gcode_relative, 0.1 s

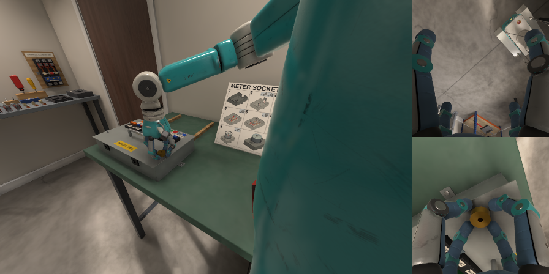R 440 -329 89, 0 0 -100, 95 30 0, 32, tips 0 -23 123, 23 0 123, 0 22 123, -23 0 123. L 493 217 448, 0 0 -100, 0 -100 0, 126, tips 0 73 123, 73 0 123, 0 -73 123, -73 0 123. Base. Head -60 30. Camera 122 -78 367, 43 -75 -50, -87 -50 0

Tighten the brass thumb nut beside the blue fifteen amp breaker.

G4 P0
